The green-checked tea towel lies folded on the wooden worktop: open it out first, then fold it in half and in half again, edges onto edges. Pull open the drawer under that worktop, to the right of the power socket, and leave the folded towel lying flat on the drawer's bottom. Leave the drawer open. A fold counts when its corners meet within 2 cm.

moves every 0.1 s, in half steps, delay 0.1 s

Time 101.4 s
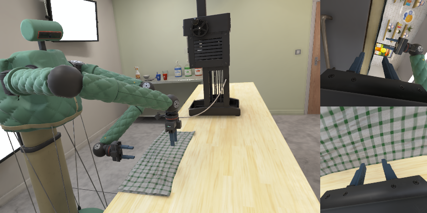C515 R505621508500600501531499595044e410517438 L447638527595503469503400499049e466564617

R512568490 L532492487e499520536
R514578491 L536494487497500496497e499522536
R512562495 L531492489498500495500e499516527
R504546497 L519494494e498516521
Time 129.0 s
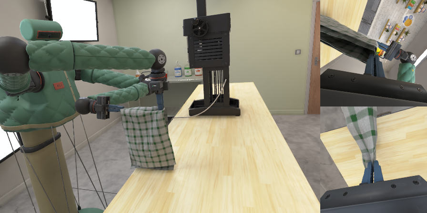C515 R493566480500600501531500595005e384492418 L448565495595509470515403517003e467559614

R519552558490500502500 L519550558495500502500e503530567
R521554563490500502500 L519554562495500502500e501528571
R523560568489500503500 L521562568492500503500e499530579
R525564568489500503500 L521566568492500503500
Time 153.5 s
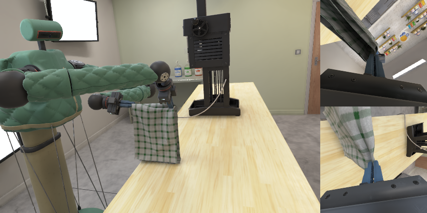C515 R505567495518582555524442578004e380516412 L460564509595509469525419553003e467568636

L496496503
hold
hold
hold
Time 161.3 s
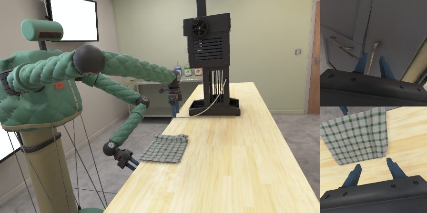C515 R513595548500600501531499595070e426502462 L450671536578557475555418483034e452597659

L500498500
R498496499
hold
R500508500500500500483 L500500500
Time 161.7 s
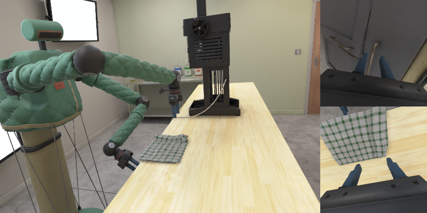C515 R513595547500600501531499595070e426502462 L451671536578557475555418483034e452597659

R512540504 L506504497
R521574507500500500467 L514510494
R525590509 L517514493
R527590510500500500483 L519514494
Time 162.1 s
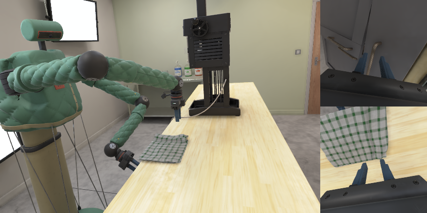C515 R516606548500600501531499595036e428507465 L453673535578557475555418483034e452597659

R527586510e525566547 L517512493
R521582511499500497495 L516512495
R517566511499500497500 L514510496
R509556514 L512508495
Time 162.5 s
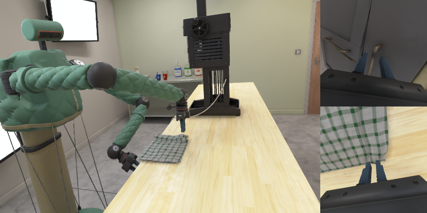C515 R522624550500600500531500595014e432519472 L457676534578557475555418483034e451597658

R506544514 L510508494e506494489
R504540514 L512508495
R502538513 L513508493
R502532510 L510506494
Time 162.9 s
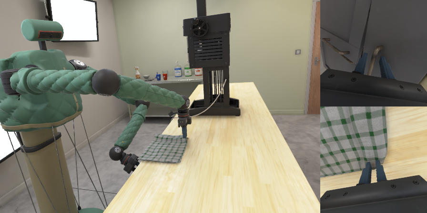C515 R524634553500600500531500595014e434526477 L460678533578557475555418483034e452597657

R501516507
R498506504
R497498501
L498498499500500500466
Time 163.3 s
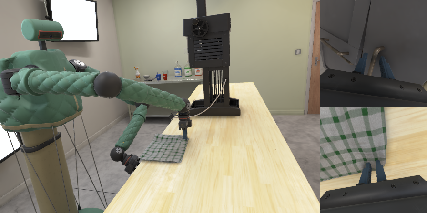C515 R524638555500600500531500595014e435530480 L461679532578557475555418483034e452597656

hold
hold
hold
hold
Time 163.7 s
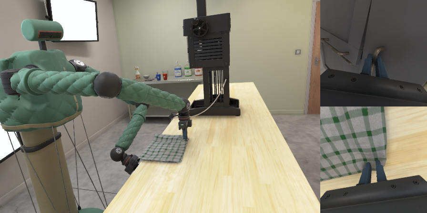C515 R524638555500600500531500595014e435530480 L461679532578558475555418483012e452597656

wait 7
R498470499 L482496504
R496444498500500500506 L463496510
R493432496 L436496518e490514506
R485438494500500500514 L416496526e486518506
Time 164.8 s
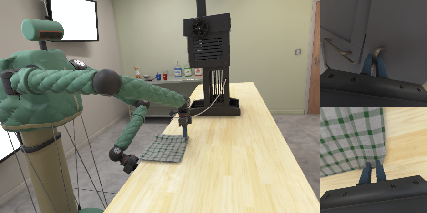C515 R524631554500600500531500595020e435527478 L457679533578557475555418483012e451598657

R481442492 L398496530e480524508
R481448490500500500508 L393496532e477528508
R482448491 L389496534e476532508
R482450491500500500508 L390496533e474532507
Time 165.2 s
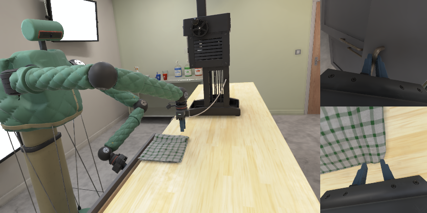C515 R521620553500600500531500595036e433519473 L438679540578557475555418483012e447603659

R483448489 L390496533e472534506
R482450491500500500508 L389496534e470534502
R482450491 L390496533e470534502
R483448489500500500508 L387496533e466536500
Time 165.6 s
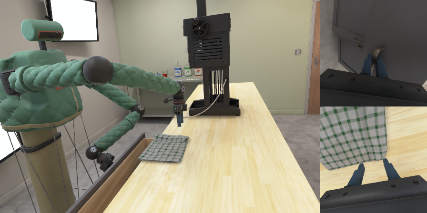C515 R518610551500600500531500595052e430512469 L416679547578557475554418483012e441611660

R481450490 L387496533e460542504
R482450491500500500507 L390496533e433558528
R482454491 L396496531e409570552
R483460493500500500503 L404496528e401568559
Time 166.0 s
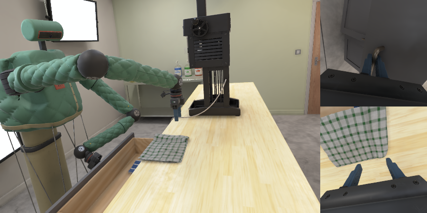C515 R515600549500600501531499595067e427506465 L395679554578557475554418483012e430621662

R487472495 L423496523e414554552
R493482496 L440496516e430538542
R497492496 L467496507e462518525
Le487506511
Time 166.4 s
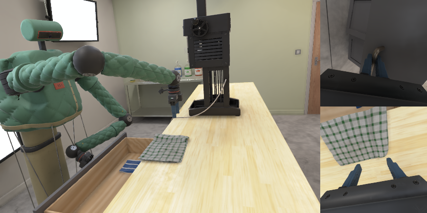C515 R513595548500600500531499595070e426503462 L381679558578557475555418483012e412633671

hold
hold
hold
R495496502502502501500
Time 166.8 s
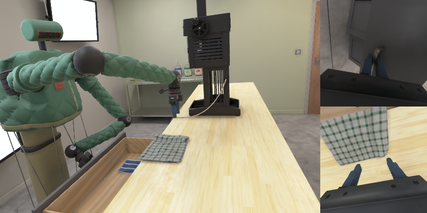C515 R513595548500600500531499595070e426503462 L381679559578558475555418483012e410634673

R493500505504504500500e507510508
R491506509507506499500e504510505
R489512517510506498500e504518502
R486516522514510499500e502528496
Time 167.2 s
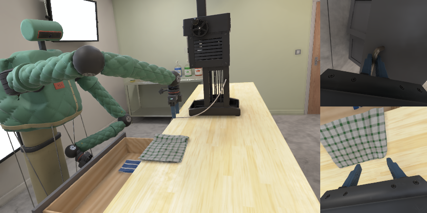C515 R512596549500600504534496594070e426503462 L381679559578558475555418483012e410634673

R482520529520514501500e499528493
R478520534522518500500e498530490
R476522542527520501500e498538487
R473522547530524502500e495542484
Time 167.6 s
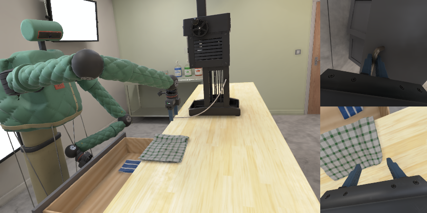C515 R509601556501598518544483588070e425506460 L381679559578558475555418483012e410634673

R472520549534526504500e493538483
R468520553537530506500e491544479
R466516557538534509500e491550479
R466512557541538512500e486552475
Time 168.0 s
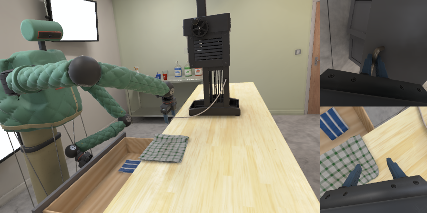C515 R503606567504591541561465571070e422512455 L381679559578558475555418483012e410634673

R467506555544542514500e484552474
R466502552548544516500e483556473
R465496549550548522500e479560471
R468490544550550524500e477558470 Le504498500
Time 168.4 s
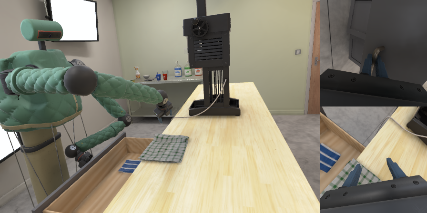C515 R497608578511575566582457536070e419519449 L381679559578558475555418483012e410634673

R470486536551552527500e474560468
R472486528554554531500e470566466
R476478519555554533500e468570467
R480478508554556535500
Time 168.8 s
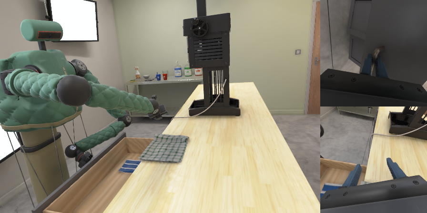C515 R491605584526551582595472487070e414527442 L381679559578558475555418483012e410634673

R482480495555556538500
R483482484556556539500
R485488472556556539500e455576465
R485492460556556539500e457568470
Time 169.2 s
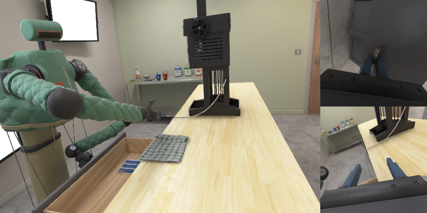C515 R488602582549528582583512446070e407537435 L381679559578558475555418483012e410634673

R482496452555556538500e457558470
R480504444552556539500e456558472
R477508436552556539500e455554474
R472516429551556536500e457546475
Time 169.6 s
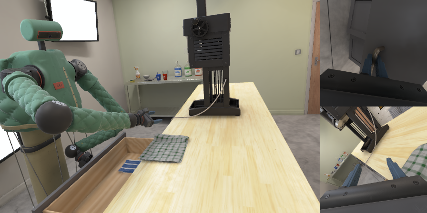C515 R485603571574517565547556432070e398547429 L381679559578558475555418483012e410634673

R466520423549556532500e458542478
R459526420547556531500e459536479
R455528422541552529500e463528480
R451530422538552527500e462530482
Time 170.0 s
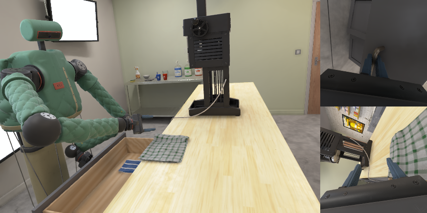C515 R478608555590519538505584446070e389555423 L381679559578558475555418483012e410634673

R445532424537550524500e464526483
R442530426532548521500e465522484
R440528430528548519500e469520486
R439526436525544518500e472520490
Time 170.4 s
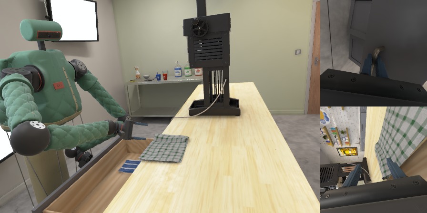C515 R466615538595530511474593473070e380560419 L381679559578558475555418483012e410634673

R439524443520540513500e474516489
R441522449519536512500e475514491
R445516455515532510500e480508492
R449514460512530511500e481510492
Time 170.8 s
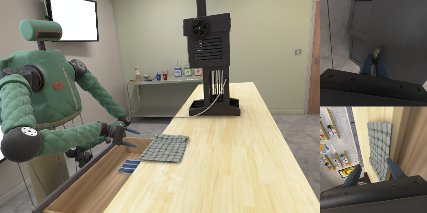C515 R454620526591539490460592497070e373564416 L381679559578558475555418483012e410634673

R453510464509526509500e482510495
R461508471506522505500e487506495
R468504479505518503500e491504495
R473504486505512503500e494504499
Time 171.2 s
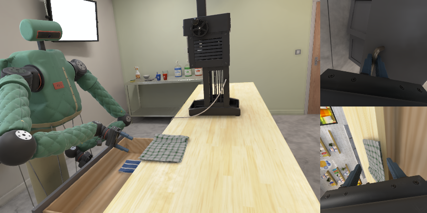C515 R445623519586545476456589510070e369565414 L381679559578558475555418483012e410634673

R482502491503508504500
R491500495
R496498500500502500500
hold
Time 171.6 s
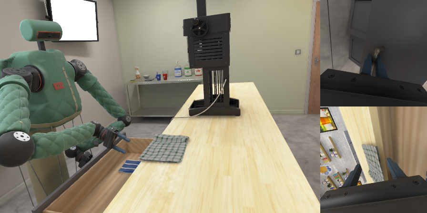C515 R442624517584547473455588514070e368566414 L381679559578558475555418483012e410634673

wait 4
R500496504
hold
hold
hold
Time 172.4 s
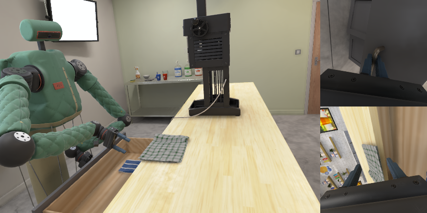C515 R442623517584547473455588515070e368566414 L381679559578558475555418483012e410634673

L496496498500502500524
hold
hold
hold
L493490505e491502509
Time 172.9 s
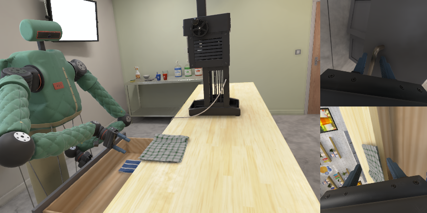C515 R442623517584547473455588515070e368566414 L380679558578558475555418482036e410634673

L474472511e456516527
L459450517499500497505e427528545
L468424517497500494500e412530555
L484402514496500491510e410526554
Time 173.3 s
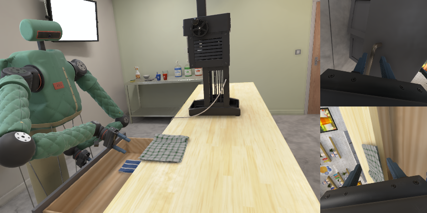C515 R442624517584547473455588515070e368566414 L376674560578558475555418482036e401637678

L494388511497500489500e406522550
L503384511498500487505e403520546
L515392510495500488500e406516541
L533404511497500489506e412512539
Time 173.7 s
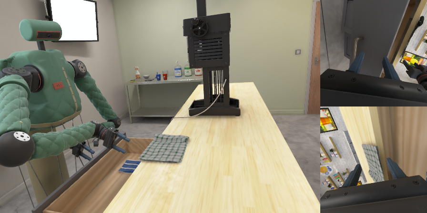C515 R442623517584547473455588515070e368566414 L374652562581552474550415484051e382642689

L557418512497500492500e439502534
L578432511498500495506e497492523
L592446510e547482514
L603452511499500497505e569476511
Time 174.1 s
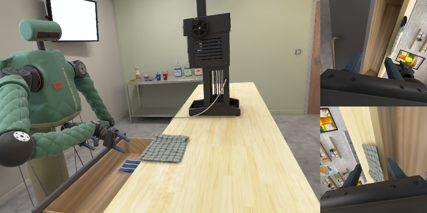C515 R441623517584547473455588515070e368566414 L385635564583548473546412485063e370643695

R501500503 L604458512e573470516
R502502501 L602466513498500499503e571466519
R502506501499500497500 L604476517e567460526
R504510500499500497497 L608490518499500497500e563456535
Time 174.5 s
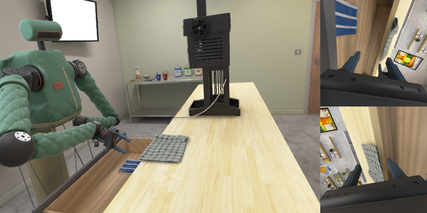C515 R442624517584547473455588515070e368566414 L407627566584547473545412485071e383637699

R509514500499500497500 L605502519e556454539
R513518498499500497500 L610510519497500496503e554452540
R513520498 L611512520497500496500e550452538
R511518497499500497497 L609512521500500496500e546454533
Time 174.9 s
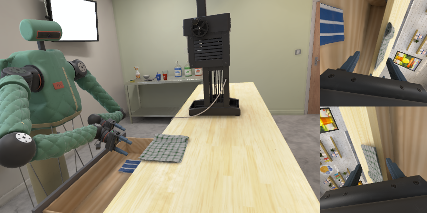C515 R444628516585545473457589514067e368568415 L429627569584546472544411486074e395628707

R511518497497500496500 L607510520500500496500e541454529
R511520497 L608512518e539458525
R511518497499500497500 L608512518497500496500e536462521
R508516497 L591508516497500496503e531468514
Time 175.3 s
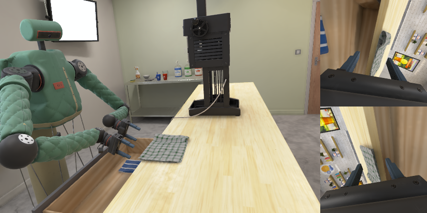C515 R447632515586543472459590513064e369570416 L453631573586544473541410486074e403619713

L548504512
R500500500 L513498505500500500500
hold
hold
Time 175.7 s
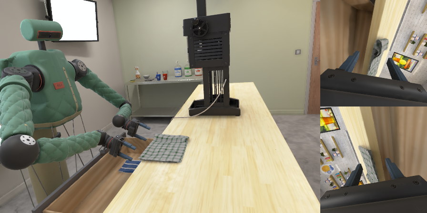C515 R449635515586543472459590513064e369570416 L466632576586542472540409487077e407615716

R497496501
hold
hold
hold
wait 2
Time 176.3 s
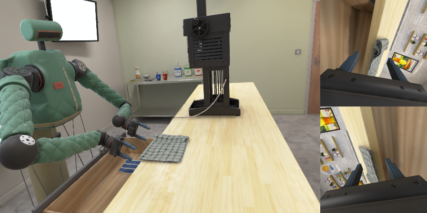C515 R449634515586543472459590513064e369570416 L465632575586542472540409487077e407615716

L495498502
R498498499
L497498501
hold
hold
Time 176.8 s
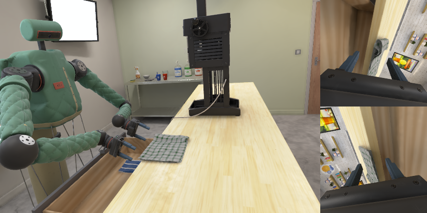C515 R449635514586543472459590513064e368570416 L465632575586542472540409487077e407615716

R517502493498500499497 L519506467500500500489
R539506487 L540516437500500500481
R550510481e514490503 L551518425
R549508480e514488503 L548516435
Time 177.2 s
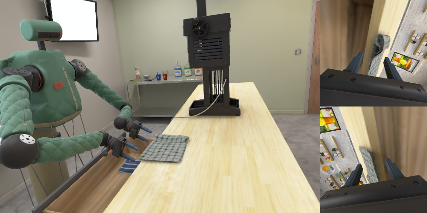C515 R454636513586542471460591513061e369570416 L470635567586543472540409487058e409618709

R545504483e512490502 L541508452
R535500489500500500479e512492502 L530500468500500500482
R517498498 L515498490
R501498503500500500479 L497500501500500500483
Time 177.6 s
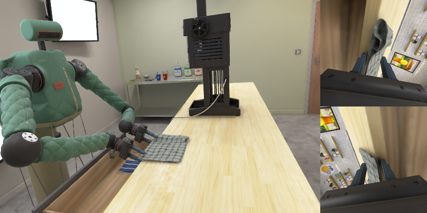C515 R463637509586542472460591513040e371568417 L479636558586543473541410487040e414621698

R491500504 L491502509
R494494503501500498479 L495498509498500499485
R491500504 L494504511
R492502503 L494504511
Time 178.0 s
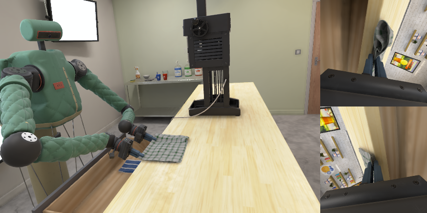C515 R462637510586542472460591513004e371568416 L478637559586543472541410487007e414621698

R494502503 L497502510
L501500514
L508498524
L511496535
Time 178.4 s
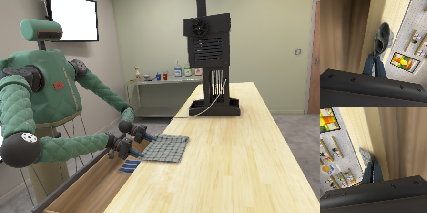C515 R461637510586542472460591513004e371569417 L478638561586543472541409487008e413621701

R497500501 L512496542
L512498542e504474536
L512498542
L512496538500500500495
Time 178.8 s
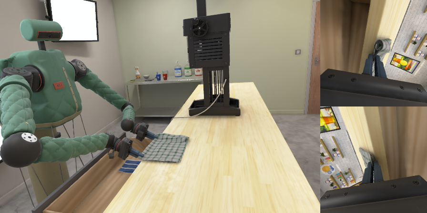C515 R461637510586542472460591513004e371569417 L481638569586542472540409487008e412617708

L507498526
R496500500 L501496512
hold
hold
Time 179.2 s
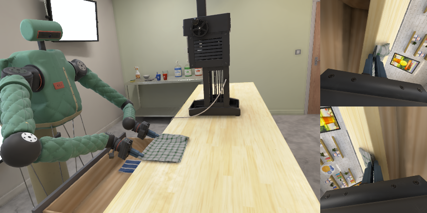C515 R461637510586542472460591513004e371569417 L482638573586543472541410487008e412614713

L499498502
hold
hold
hold
R496476500502500510500 L496474503504500509500
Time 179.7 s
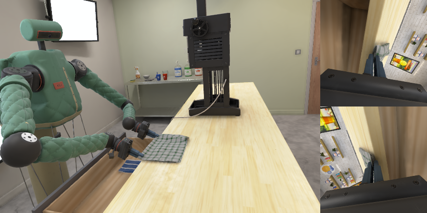C515 R461637510586542472460591513004e371569417 L482638573586542472540409487005e412614713

R496450500506500519500e506456485 L495448504507500517500
R496432498508500523500e506442480 L496430503508500523500
R494430495508500524500e501442480 L494426499508500524500
R489420490508502527500e498436478 L489418494508498527500
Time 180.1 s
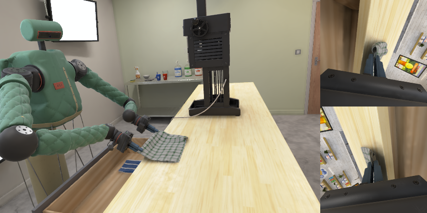C515 R461628510581553474449585517004e371561414 L482628573580554474551416483005e417610712

R487410486509502530500e494426477 L487408491511498531500
R484404483510500532500e490420477 L484402487512500533500
R481400481511500535500e487418477 L483396484512500533500
R476396476510500537500e483416477 L478394482513500536500
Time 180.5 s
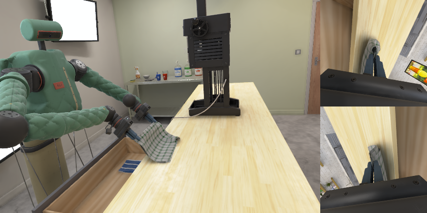C515 R459610507567571479433570522004e369547409 L479609571567571478568430478005e428603706

R473404474511502535500 L473404479514500534500
R459416467511502535500 L461414471514500534500e570466410
R443436459511500535500 L445434462512498533500e573448417
R423458448509500534500 L427456450512498533500e577428423
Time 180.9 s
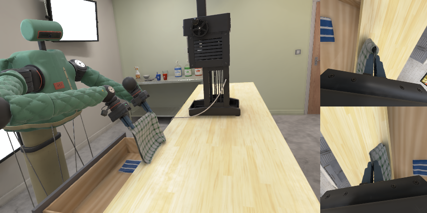C515 R453592501548587485418550527004e363532403 L473591565547587484582450473005e443597690

R410474439510502532500 L413472443512500533500e575418426
R405484436510502532500 L406482439510500532500e567416424
R403490435510500532500 L403488440511500531500e561416426
R412506440507500529500 L412504444510500528500e548428430
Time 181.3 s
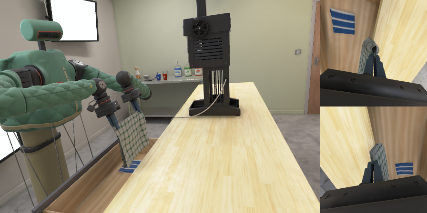C515 R435587489527596492409528530004e344525396 L456587553527596491591472470005e458582675

R423524448507500526500 L424524451508500527500e536442444
R441552458504500522500 L442552460507500522500e529446463
R456574463504500518500 L456574468506500519500e526442473
R463592467503500515500 L465590472503500515500e514468473
